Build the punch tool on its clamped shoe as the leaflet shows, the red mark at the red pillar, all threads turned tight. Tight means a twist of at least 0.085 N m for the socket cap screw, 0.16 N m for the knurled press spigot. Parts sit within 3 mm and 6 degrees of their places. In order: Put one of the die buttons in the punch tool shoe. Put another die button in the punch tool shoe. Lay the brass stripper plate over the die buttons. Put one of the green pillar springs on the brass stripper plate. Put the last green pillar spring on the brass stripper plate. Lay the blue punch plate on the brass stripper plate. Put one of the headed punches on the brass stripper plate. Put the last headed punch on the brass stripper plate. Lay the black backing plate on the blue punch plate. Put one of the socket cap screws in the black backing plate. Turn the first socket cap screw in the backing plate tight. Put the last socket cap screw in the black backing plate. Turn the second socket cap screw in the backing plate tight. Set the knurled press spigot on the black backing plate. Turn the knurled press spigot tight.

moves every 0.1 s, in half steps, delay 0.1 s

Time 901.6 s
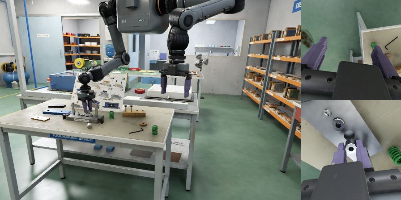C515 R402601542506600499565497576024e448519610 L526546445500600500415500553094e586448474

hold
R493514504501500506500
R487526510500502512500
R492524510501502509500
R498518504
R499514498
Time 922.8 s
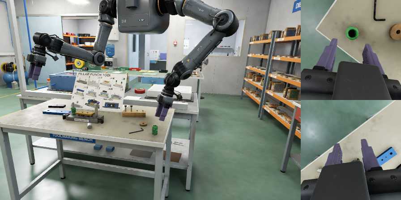C515 R340543508475595481422492562042e407518587 L513592496472595491470500595055e584470480

L480542498
L476546498
L482542497
L488540495
L489538497
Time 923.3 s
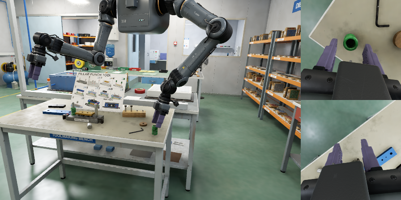C515 R340543508475595481422492562042e407518587 L509604495472595491470500595055e576480480

L492528498
L495516499
L499506498
L500502500
L500500500500500500460
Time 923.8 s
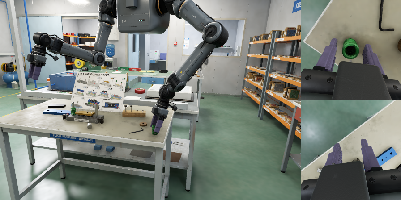C515 R340543508475595481422492562042e407518587 L507608494472595491470500595055e573483480

L500500500500500500460
L500500500500500500460
L500500500500500500460
L500500500500500500463
hold
hold
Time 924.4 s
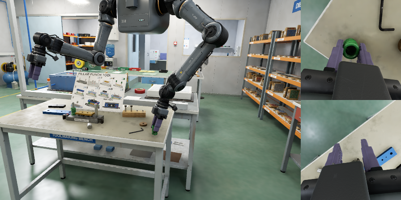C515 R340543508475595481422492562042e407518587 L507608494472595491470500595032e573483480

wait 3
L498470501e508480490
L493444504
L466444518
L432456538
L410466548
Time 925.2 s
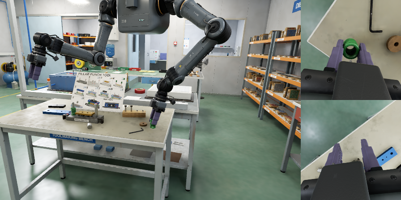C515 R341543508475595481422492562042e407518587 L502598497472596491470500595032e575479478

L407474550e439538492
L407476550e430540492
L407476550e429542498
L408476552e427546506
L408476552e425546514
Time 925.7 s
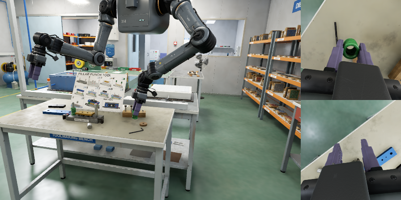C515 R340543508475595481422492562042e407518587 L476591511472595491470500595032e559489477

L407476550e423546522
L408476549e421548531
L409476551e421548540
L408476549e419546548
L407476550e419542555
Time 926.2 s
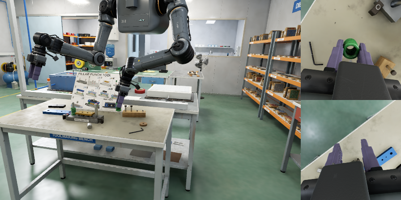C515 R340543508475595481422492562042e407518587 L450584525472595491470500595032e537502484

L407476550e416536559
L408476552
L411476550
L427480541
L446486530
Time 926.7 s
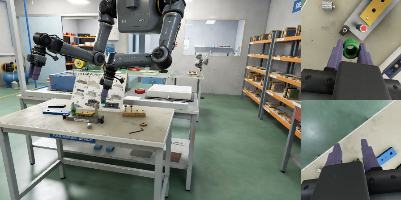C515 R340543508475595481422492562042e407518587 L425578539472596491470500595032e514511500

L471492515
hold
hold
hold
L484504496500502500500
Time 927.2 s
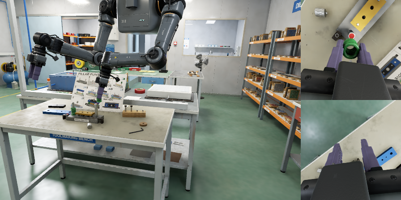C515 R340543508475595481422492562042e407518587 L420576541472596491470500595032e507512505

L470508492
L474512492e475486489
L489518497e486488488
L498528497
L500536500
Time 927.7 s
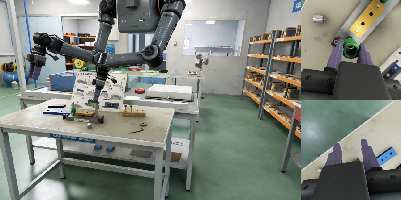C515 R340543508475595481422492562042e407518587 L415580540472596491470500596032e502509504

L500542500
L500548500
L500550500
R499500498 L500550500
L500548500
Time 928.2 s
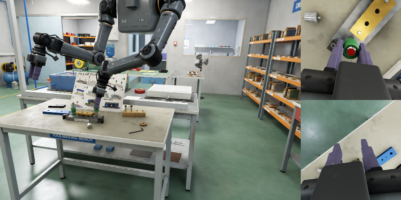C515 R340543508475595481422492562042e407518587 L415595540472596491470500596032e500508504

L501546497
L500532500499500503500e489496504
L500516500e491496501
L499506498500500500500
hold
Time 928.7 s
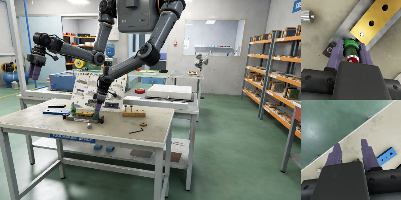C515 R340543508475595481422492562042e407518587 L415602540471595491470500596032e498508505

hold
R502516522501510497536 L502502499500500500510
R503536545504522495500
R505554564505530492500
R506562573504536491500 L502498499
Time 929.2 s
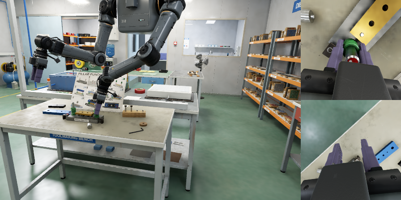C515 R341549515475596485429493571042e407519590 L415602540471595491470500596032e498508505

R509566578504538491500 L505486501
R507566579503538489500 L509466504
R507566579503538489500 L516444504
R508566577503538489500 L523428503
R509566578502538487500 L530422492500498500500
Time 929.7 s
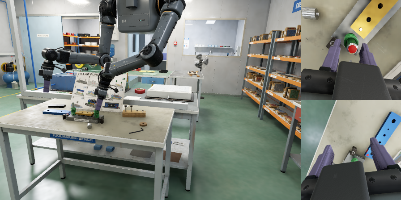C515 R342567536482598496459496591078e414521603 L418592541471595491470500596042e502508503

R511566577502538487500 L537426471499494498500e547510486
R510566576500538488500 L543444440497488499500
R509564574498538489500 L543464416497484499500
R509566574498538489500 L546472405499482498500
R509564574498536489500 L546472405499480498500
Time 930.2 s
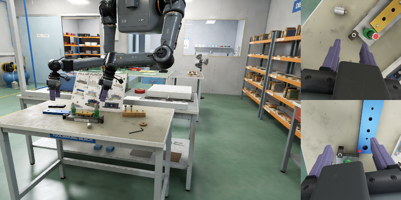C515 R345588560495600501498499600078e425522605 L430576524473595487460501591042e520510497

R508552560498530492500 L545472406497480499500e551498484
R505538544499522494500 L546472405497482499500e544492481
R502520522501512497500 L545472404497482499500e539492484
R499504505500504500500 L546474408499482498500e535490484
L546472408499482498500
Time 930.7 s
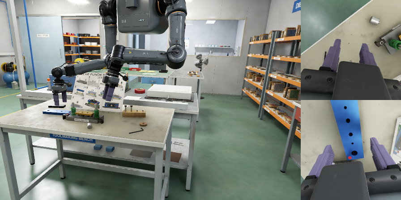C515 R346596570500600500516500599078e428522603 L442568500475595481445502584042e531509493

L545472406499482498500e528472465
L545472406498482497500e526452438
L546470405496482498500e530434424
R500500500 L547470407499482498500e535426426
L546472408499482498500e535422433
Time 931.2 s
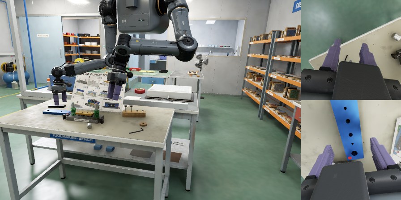C515 R346596570500600500516500599078e428522603 L455560474481595476432505573042e540499480

L546472408499482498500e533418441
L546472408499482498500e533418450
L547470407499482498500e532432465
L547470407499482498500e532452479
L546472408500482500500e531464489
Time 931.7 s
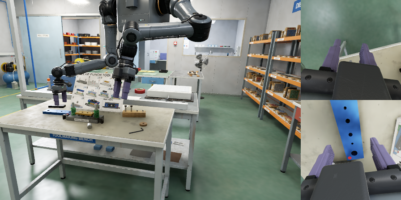C515 R346596570500600500516500599078e428522603 L468552448487595472420506560042e550477466

L546472408500482500500
L546470408499484498500
L545472411499484498500
L537476425499486498500
L528482446499488498500
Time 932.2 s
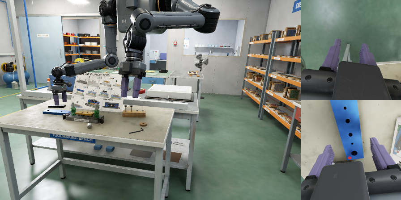C515 R346596570500600500516500599078e428522603 L481544423492595470411507546042e556469464

L513490471
hold
hold
hold
R489520502
R479542503e472500496
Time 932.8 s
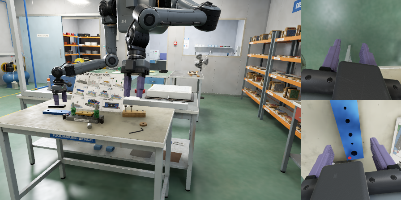C515 R346597570500600500516500599078e427522602 L484543418494595469410508543042e557467463

R476552503
R481556504
R490550499
R497540499
R498528501
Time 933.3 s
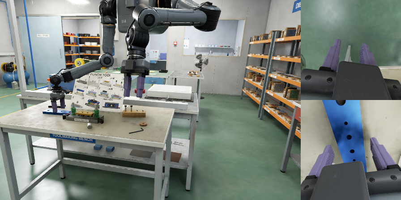C515 R341610571500600500516500599078e420522600 L484543418494595469410508543042e557467463

R500516500
R500508500
hold
R500500500
R500498500500500500460
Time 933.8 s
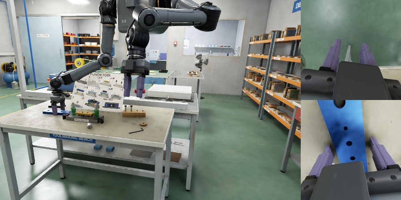C515 R341614571500600500516500599078e418522600 L484543418494595469410508543042e557467463

R502500499500500500460
R500500500500500500460
R500500500
R500500500500500500460
R500500500500500500460
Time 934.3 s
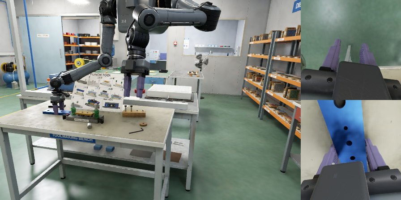C515 R341614571500600500516500599056e418522600 L484543418494595469410508543042e557467463

R500500500500500500490
R500500500500500500490
R500500500500500500490
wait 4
R500474500
R502446499
R503422494
R508406490
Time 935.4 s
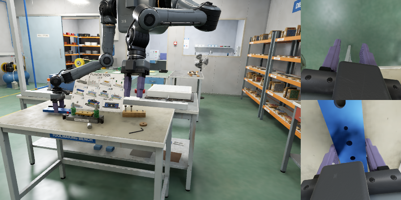C515 R341609571500600500516500599056e421522601 L484543418494595469410508543042e557467463

R513398487
R519402482
R530410473500502500500
R541420464
R558440452500502500500
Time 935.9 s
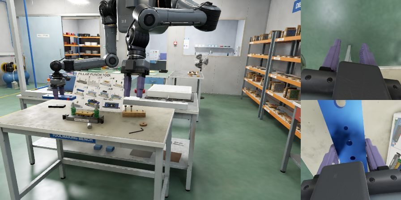C515 R347583566499600500516500599056e429522605 L484543418494595469410508543042e557467463

R569460443500502500500
R575480437500502500500
R573492436500502500500
R576496436
R578496435499502498500
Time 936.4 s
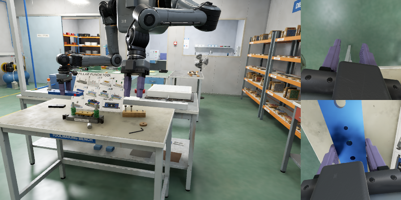C515 R366574551499600500518500598056e433521612 L484543418494595469410508543042e557467463

R576498436499504498500
R575500435
R575506435500502500500
R571514439
R549528457
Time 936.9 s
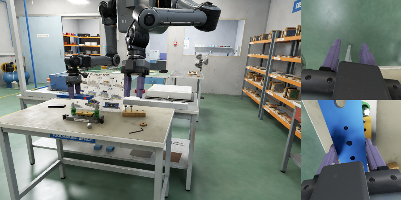C515 R387575534499600500521500598056e429521614 L484543418494595469410508543042e557467463

R525536476 L500500500
R508524490498502501500
hold
R500496500500500500500
R500496500
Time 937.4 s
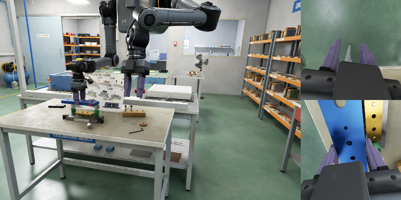C515 R395582528499600500522500598056e428522612 L484543418494595469410508543042e557467463

R499498503
R498500520
R501500541
R504502562
R503506572
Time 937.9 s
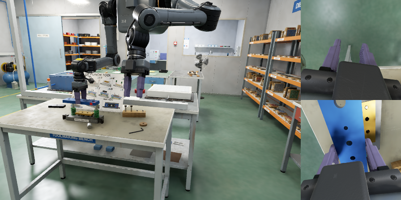C515 R395582534499600500521500598056e430521615 L484543418494595469410508543042e557467463

R501510557
R501516534
R500522512
R499526503
R502538499500500500500
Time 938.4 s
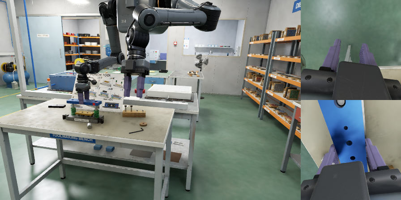C515 R395588545499600500522500598056e437519624 L484543418494595469410508543042e557467463

R500542500
R500530500
R500514500
R500504500
hold
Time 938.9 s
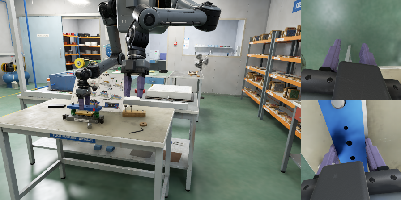C515 R395595545499600500522500598056e438519622 L484543418494595469410508543042e557467463

hold
R502502499499500498510
R502502499499500498509
hold
R500496500
R500474500
R505448501500502500469
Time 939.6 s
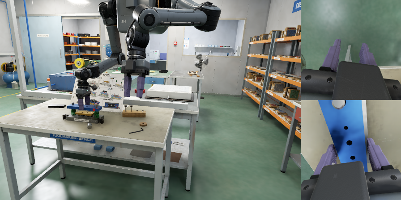C515 R395594545500600500522500598065e439519621 L484543418494595469410508543042e557467463

R522432506500506500500
R544432511500510500500
R571458518502514499500
R590482523502520499500
R600496524500522500500
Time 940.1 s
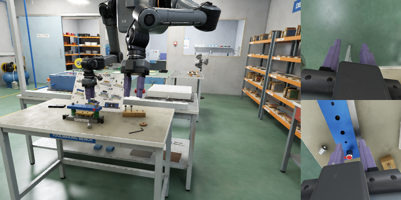C515 R410579548499600500533500594034e431516635 L484543418494595469410508543042e557467463

R601500526499522498500
R600500524499522498500
R599500523500522500500
R598500524500522500500
R600500524501522497500e437500472
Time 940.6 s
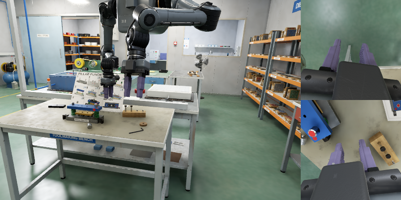C515 R435579555499600500550501586034e415513640 L484543418494595469410508543042e557467463

R603502525501522497500e447506454
R598502524499522498500e456512438
R580500518500518500500e474512441
R561500513502512499500e492510456
R534500506e503506477
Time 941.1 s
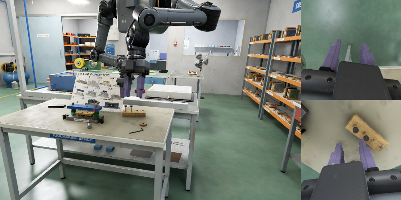C515 R460580562499600500566501575034e400515626 L484543418494595469410508543042e557467463

R512498500499502498500
hold
hold
R500500500
hold
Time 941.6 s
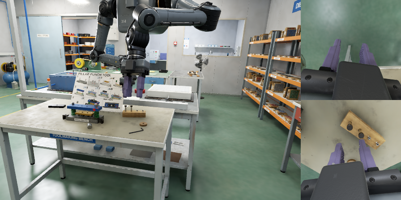C515 R462580562499600500567501574034e400516623 L484543418494595469410508543042e557467463

R497510502
R492530507
R489548513
R486558515
R487556513500500500500
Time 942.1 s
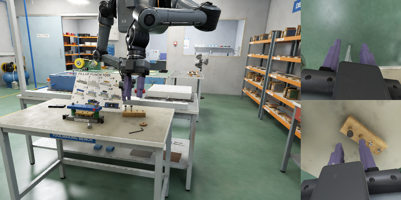C515 R460588564499600500567500574034e405515629 L484543418494595469410508543042e557467463

R492546507
R498532501
R500518500
R499508498
hold
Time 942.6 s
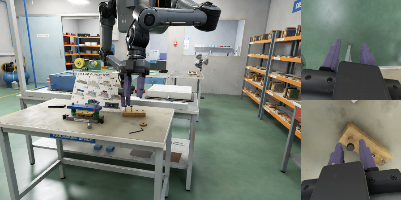C515 R459597566499600500567500574034e414514636 L484543418494595469410508543042e557467463

R500500500
R501500502500500500466
hold
hold
hold
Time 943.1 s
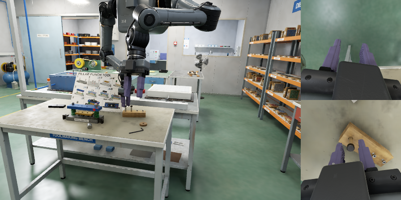C515 R459597566499600500567501574024e414514636 L484543418494595469410508543042e557467463

hold
hold
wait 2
R499472498
R497440499
R484420496
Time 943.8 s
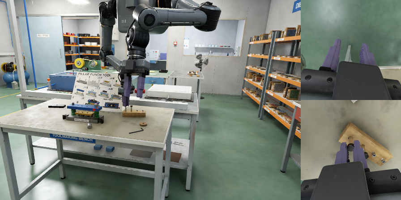C515 R459595566500600500567500574014e412514636 L484543418494595469410508543042e557467463

R469416491
R442436481
R415464471
R403484469500498500500
R397496468
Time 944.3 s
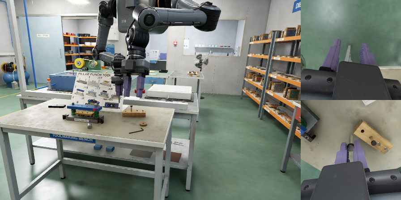C515 R447577561500600500567500574014e402512635 L484543418494595469410508543042e557467463

R395500467
R395500467
R395500467501498502500
R395502467
R393502468
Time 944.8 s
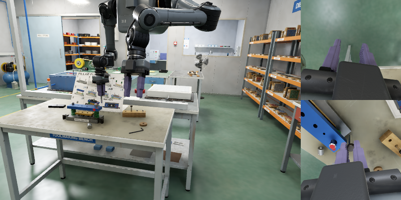C515 R418576552500600500566500575014e424514639 L484543418494595469410508543042e557467463

R399500471
R415500474
R438500481501498502500
R468500489
hold
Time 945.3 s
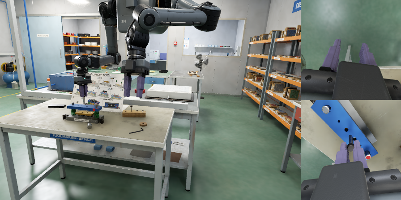C515 R394576544500600500565500576014e429519625 L484543418494595469410508543042e557467463

R500500500
hold
R498500501
R494508506500502500500
R491518512
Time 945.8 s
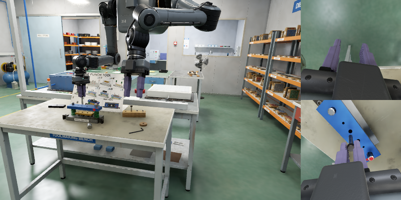C515 R393576544499600500565500576014e429519624 L484543418494595469410508543042e557467463

R492518510
R497512502
R499506498
hold
hold
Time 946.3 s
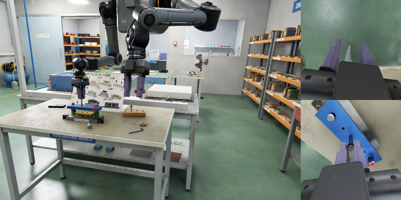C515 R391580546499600500566500575014e432520624 L484543418494595469410508543042e557467463

hold
R500522500
R498542501
R500548500
R500542500500500500500
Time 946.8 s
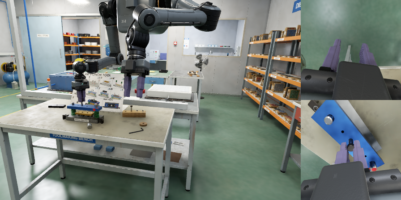C515 R391586546500600500566500575014e435520621 L484543418494595469410508543042e557467463

R500530500
R500516500
hold
hold
R500502500500500500511
hold
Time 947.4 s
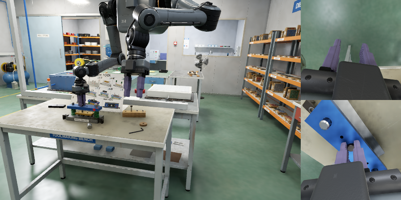C515 R391592546500600500566500575014e439520618 L484543418494595469410508543042e557467463

R500500500
hold
hold
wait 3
R503486501500500500509
R508460502
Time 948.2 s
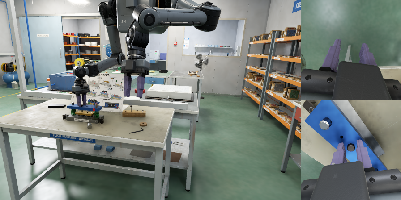C515 R391592546500600500566500575025e439520618 L484543418494595469410508543042e557467463

R529456506
R564474513
R592490518
R597494519
R594494517500502500500
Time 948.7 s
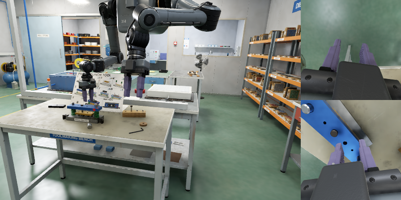C515 R404584548500600500566500575034e434518630 L484543418494595469410508543042e557467463

R594494517
R596494517
R596494517
R595494516
R595494516499502498500
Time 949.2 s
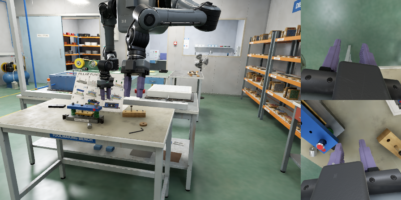C515 R431582554499600500567500575034e419515638 L484543418494595469410508543042e557467463

R595494516e446504464
R598494516
R597494515
R597494515
R587494514
